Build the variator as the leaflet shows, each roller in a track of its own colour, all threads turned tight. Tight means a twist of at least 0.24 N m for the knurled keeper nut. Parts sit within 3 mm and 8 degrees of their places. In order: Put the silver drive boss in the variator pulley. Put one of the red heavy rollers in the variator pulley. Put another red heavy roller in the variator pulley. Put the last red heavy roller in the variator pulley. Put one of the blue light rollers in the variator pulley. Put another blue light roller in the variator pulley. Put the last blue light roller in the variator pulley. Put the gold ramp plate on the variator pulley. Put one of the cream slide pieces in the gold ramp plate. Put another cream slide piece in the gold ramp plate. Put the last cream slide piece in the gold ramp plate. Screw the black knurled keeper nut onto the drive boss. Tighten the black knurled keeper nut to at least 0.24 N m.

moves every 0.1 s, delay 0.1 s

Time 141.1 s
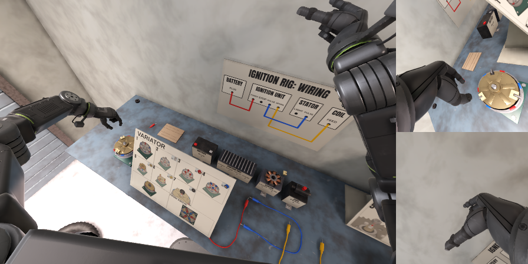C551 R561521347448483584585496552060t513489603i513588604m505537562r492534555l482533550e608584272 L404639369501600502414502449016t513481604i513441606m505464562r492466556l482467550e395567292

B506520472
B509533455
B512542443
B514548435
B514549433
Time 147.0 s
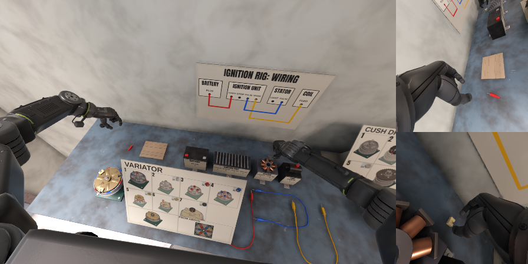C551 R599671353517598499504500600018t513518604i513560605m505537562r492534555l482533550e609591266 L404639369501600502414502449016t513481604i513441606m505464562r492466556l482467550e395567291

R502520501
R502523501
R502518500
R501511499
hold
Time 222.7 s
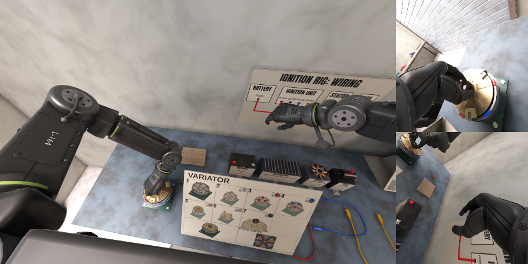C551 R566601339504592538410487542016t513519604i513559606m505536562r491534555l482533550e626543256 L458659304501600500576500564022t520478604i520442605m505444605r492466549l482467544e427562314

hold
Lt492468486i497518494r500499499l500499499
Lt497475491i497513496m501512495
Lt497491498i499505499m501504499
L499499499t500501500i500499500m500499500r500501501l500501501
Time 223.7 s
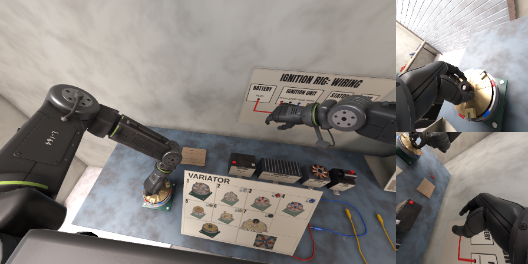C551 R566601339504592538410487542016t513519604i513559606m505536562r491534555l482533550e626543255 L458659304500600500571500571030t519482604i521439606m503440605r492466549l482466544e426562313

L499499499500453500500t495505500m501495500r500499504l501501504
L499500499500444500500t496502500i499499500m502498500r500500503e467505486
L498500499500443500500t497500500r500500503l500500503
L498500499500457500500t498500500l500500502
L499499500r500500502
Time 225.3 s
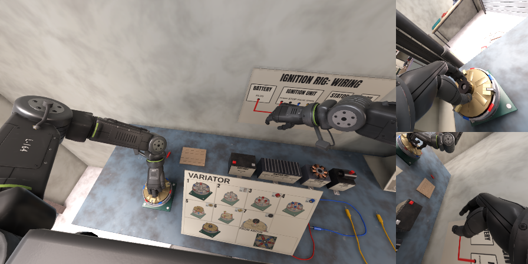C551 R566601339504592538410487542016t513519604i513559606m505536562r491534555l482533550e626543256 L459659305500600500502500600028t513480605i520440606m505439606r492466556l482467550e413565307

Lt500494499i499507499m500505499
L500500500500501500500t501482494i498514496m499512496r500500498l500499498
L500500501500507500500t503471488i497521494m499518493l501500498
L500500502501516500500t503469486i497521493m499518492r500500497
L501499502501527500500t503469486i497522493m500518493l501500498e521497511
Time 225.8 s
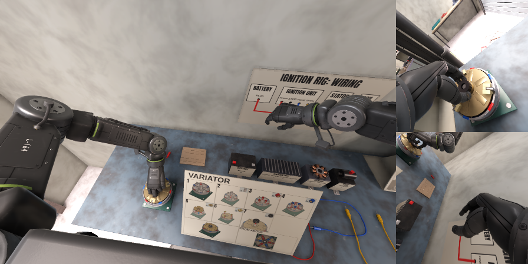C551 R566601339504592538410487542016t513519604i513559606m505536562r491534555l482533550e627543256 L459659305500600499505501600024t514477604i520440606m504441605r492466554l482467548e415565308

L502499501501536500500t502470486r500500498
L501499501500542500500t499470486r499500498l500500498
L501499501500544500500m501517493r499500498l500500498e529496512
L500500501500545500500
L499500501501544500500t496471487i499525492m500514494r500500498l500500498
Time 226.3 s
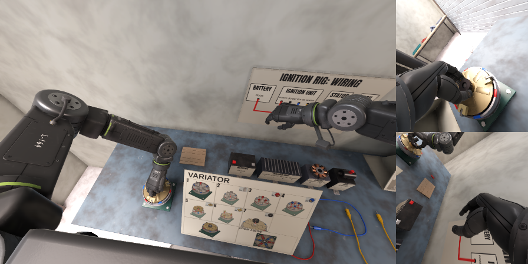C551 R566601339504592538410487542016t513519604i513559606m505536562r491534555l482533550e626543256 L459659305501600499552500586022t518475604i518438606m504443605r491466551l482467545e424563313

L498500502501533500500e520494507
Lt491471487i500527491r500499498l500499499
Lt498473488m501509496r500499498l500499499
Lt507476488i501523493m501510495
Lt511482491r500499499l500499499
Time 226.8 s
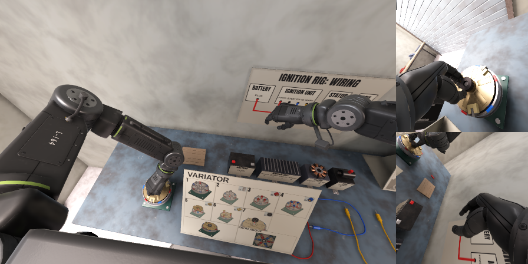C551 R566601340504592538410486542016t513519604i513559606m505536562r491534555l482533550e625543257 L460659304501600499577500564007t504464600i516440606m504449603r492465548l482466544e429563315

Lm500508496r500499499
L496499508
L494498507t509492497i501516496m500503498r500500501l500500501
L492498505t507508503i502505499m500493501r500501505l501501505
L492498505501500500500t507520505i501496500m501486502l500501504
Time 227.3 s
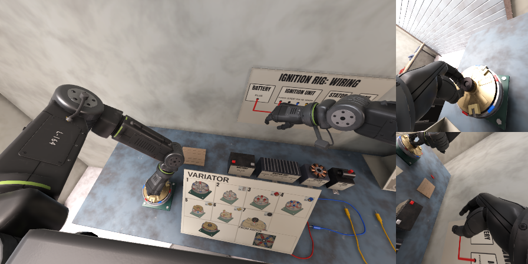C551 R566601340504592538410486542016t513519604i513559606m505536562r491534555l482533550e625543257 L459659304500600499577500564010t504466600i517440606m505449603r492465549l482466544e428563315

L492499505501496500500t508521504i502495499m501485502r500502504l500501506
L495500504500488500500t509518502i502495499m501488501r500502503
L498500499500477500500t506509500m500496500r500501503l501501502
L500499496500462500500t502502500i501500500m500500501l501500501e478504492
L500498497500448500500t500498500m500502500e470505488
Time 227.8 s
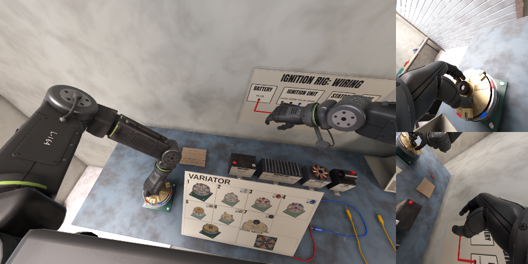C551 R566601339504592538410487542016t513519604i513559606m505536562r491534555l482533550e627543255 L458659304500600500562500578042t514489604i520434605m505434605r492467555l482467550e425563312

L500499498500438500500r500499501
L499500500500437500500t499498500
L498500501500452499500
L498500501500472499500
hold
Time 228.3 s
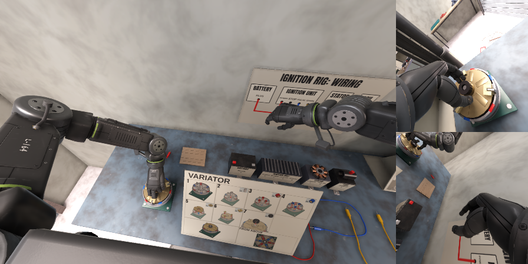C551 R566601339504592538410487542016t513519604i513559606m505536562r491534555l482533550e627543255 L459659304500600500497500600038t513486604i520436605m506435605r492466556l482467550e412565306

hold
hold
hold
L500500500t500498500i500502500m500503500
L500500501t500496500i500504500m500505500
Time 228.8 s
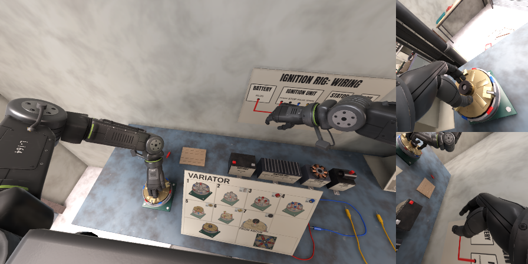C551 R566601339504592538410487542016t513519604i513559606m505536562r491534555l482533550e626543255 L458659304501600500493500600038t513486604i520436605m505436605r492466556l482467550e411565305

L500500501t500496500i500504500
L500500501t500496500i500504500m500505500
Lt500496500i500499500m499500500
Lt500496500m500499500
Lt500496500m500499500
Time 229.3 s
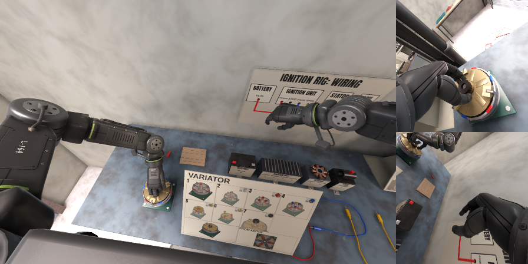C551 R566601339504592538410487542016t513519604i513559606m505536562r491534555l482533550e626543255 L459659305501600500493500600030t513480604i520437605m505438605r492466556l482467550e411565306

L499500500500501500500t500496500
L500500500500506500500t500496500
L500500501500514500500t500499500
L500500501500523500500t501489497i499506499m500507498r500500499l500500499
L501500500500531500500t502477491i499513497m500514495r500500497l500500498
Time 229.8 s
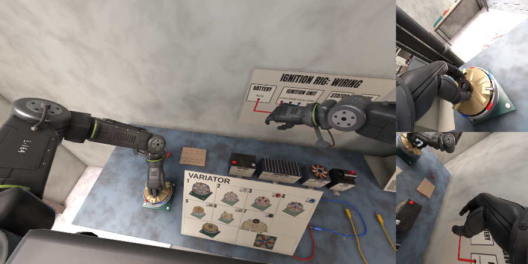C551 R566601339504592538410487542016t513519604i513559606m505536562r491534555l482533550e626543255 L459659305501600500505500600027t514476604i520436605m505438606r492466556l482467550e414565307

L501500499500535500500t503468485i498519495m500519493
L501499499500538500500t502470486l500500498e527496513
L500499499501538500500i498519495r500500498l501500498
L499499499501539500500t500471486r500500498
L498499500501539501500t498471486i499520495m500515494r500500498l500500498
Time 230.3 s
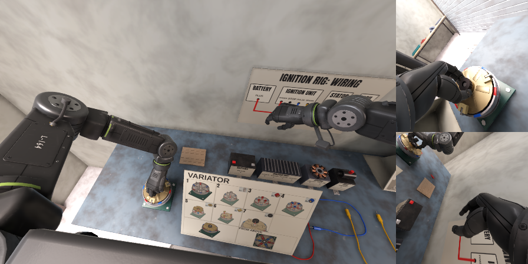C551 R566601339504592538410487542016t513519604i513559606m505536562r491534555l482533550e626543256 L459659305501600500551500586022t519474604i518436605m505442605r492466552l483467547e422565312

L497499501500538501500t495471486m500513495r500500498l500500498
L497499502500528501500
Lt491471486i501522494r500500498l500500498
hold
L496500503
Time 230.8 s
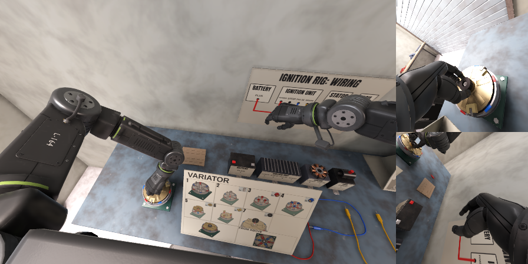C551 R566601339504592538410487542016t513519604i513559606m505536562r491534555l482533550e626543256 L460659305500600499577500564020t513473603i520436605m504444604r492466549l482467544e427564314

L496500503501502500500t500473487m501510495r500499499l500499499
Lt509476488i497519495m500510495
hold
Lt512483492i497517496
L494498504t511491497i499512498m501503498r499500501l500500501
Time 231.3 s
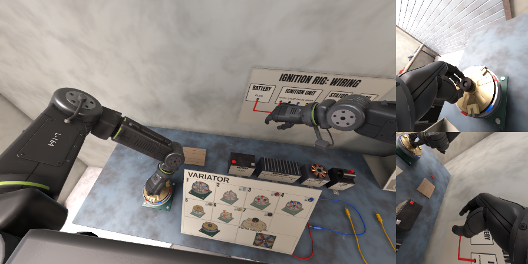C551 R566601340504592538410487542016t513519604i513559606m505536562r491534555l482533550e626543257 L460659304500600499578500563009t503464599i520438605m504447603r492466548l482466543e428564315

L492498503t509509503i500504500m501494501r500502502l501502502
Lt508521505i500498500m501488502r500500504l500501504
Lt508522504i500496500m501488502r500500504
Lt512519502m501490501r500500503l500500502
Lt506510500m501496500l500500501
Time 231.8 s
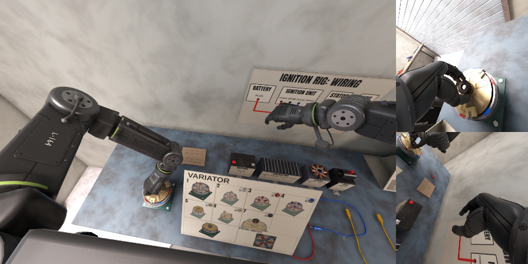C551 R566601339504592538410487542016t513519604i513559606m505536562r491534555l482533550e626542255 L458659304500600500578500563039t511486604i520435605m505434605r492466553l482467547e427563313

Lt502502500m501500500r500500502l500500501
Lt499498500m500502500r500500502l500500501
Ll500500501
Lt499498500r500500501l500500501
Ll501500502
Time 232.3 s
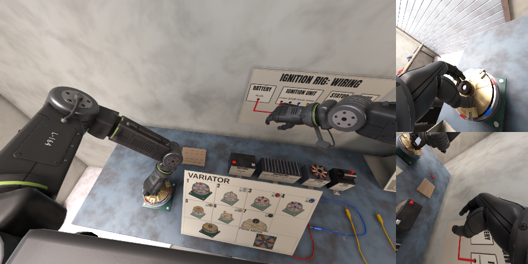C551 R566601339504592538410487542016t513519604i513559606m505536562r491534555l482533550e626543255 L458659304500600500578500563041t513488604i520434605m505435605r492467555l482467549e427563313

hold
hold
hold
L499499498
Le502498501
hold
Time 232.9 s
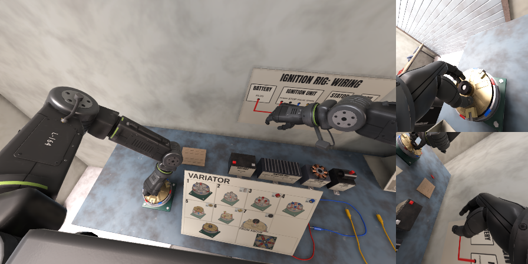C551 R566601339504592538410487542016t513519604i513559606m505536562r491534555l482533550e626543255 L458659304500600500578500563040t513487604i520434605m505435605r492467555l483467550e427563313

hold
hold
hold
L499499499500498500500t500497500i500501500m500501500
L499499499500495500500t500493499i500504499m500504499r500499499l500500499
L499500499500488500500t500498500i500501500m500501500r500499500l500501500
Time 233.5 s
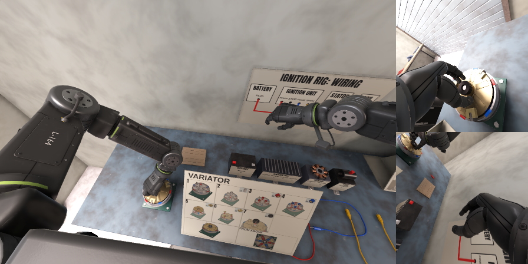C551 R566601339504592538410487542016t513519604i513559606m505536562r491534555l482533550e626543255 L458659304500600500577500563039t513486604i520434605m505435605r492467555l483467550e427563313

L499500499500480500500t500501500
L499500499500467500500r500500501
L499500498500458500500m500499500e478504491
L499500499500465500500l500499500
L499499499500478500500
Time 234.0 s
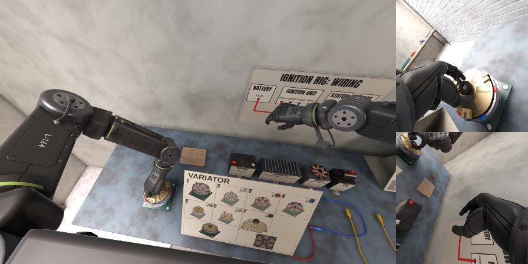C551 R566601339504592538410487542016t513519604i513559606m505536562r491534555l482533550e626543255 L458659304500600500549500587038t512486604i520435605m505436605r492466556l482468550e420564310

hold
hold
hold
L499500499
hold
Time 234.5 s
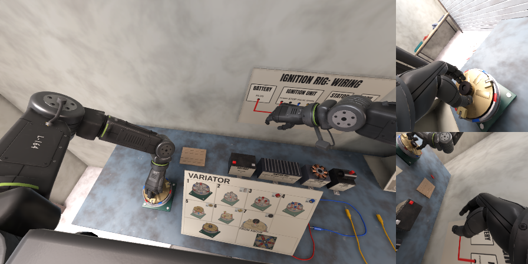C551 R566601339504592538410487542016t513519604i513559606m505536562r491534555l482533550e626543255 L458659304500600500537500593038t512486604i520435605m505435605r492466556l482467550e419564310

hold
hold
L499500499
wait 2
L500501500t500495500i500505500m500505500
L501501501
Li500505500m500505500
L501500501t500497500i500505500m500505500
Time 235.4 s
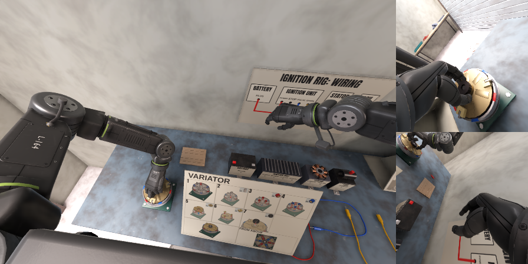C551 R566601339504592538410487542016t513519604i513559606m505536562r491534555l482533550e626543255 L458659304500600500538500593029t513481604i520439605m505440605r492466556l482467550e419565310

Lt500497500i501500500m500501500
Lt500497500i500499500m500499500
Lt500496501
L500500500500501500500i499501500
L500500500500506500500t500495499i499505499m500505499
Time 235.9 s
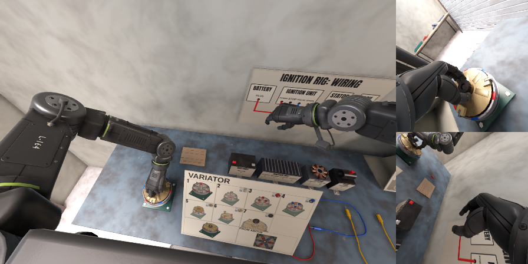C551 R566601339504592538410487542016t513519604i513559606m505536562r491534555l482533550e626543255 L459659305500600500538500593028t513478605i520438606m505438606r492466556l482467550e420565310

L500500500500513500500t502483494i499512497m500512496r500500498l500500498
L501500500500522499500t503471487i498518495m499518493
L501500500500529500500t503469485i498519494m499518492r500500497
L501499500501533500500t502469485i498520494m500518493l501500498e520495508
L501499499501534500500t500470486r500500498
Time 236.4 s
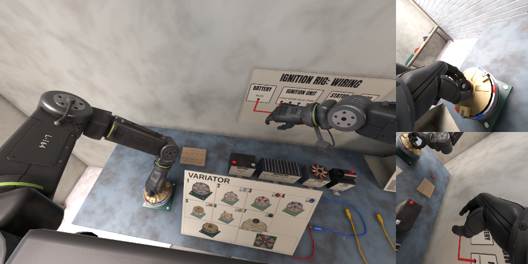C551 R566601339504592538410487542016t513519604i513559606m505536562r491534555l482533550e626543256 L459660305500600499562500579023t517475604i520439605m504441605r492466553l482467548e424565312

L500499500501525500500t497471486r500500498l501500498
L499499501500515500500r500500498l500500498
L498499502500507500500t492471486i498521494m501515494r500500498
hold
Lt490470486r499500498l500500498
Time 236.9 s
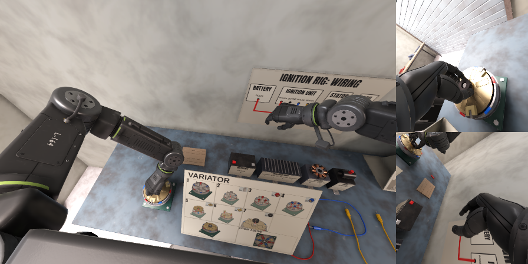C551 R566601339504592538410487542016t513519604i513559606m505536562r491534555l482533550e626543256 L459659305500600499577500564022t521475604i520439605m505442605r492466550l482467545e428564314

hold
Lt495476490i498515496m500512495r500500499
L498499499t497492498i499505499m500505499l500500501
L497498497t502501500i499498500m500501500r501500501
L496498497t502502500i500498500m501500500r500500501
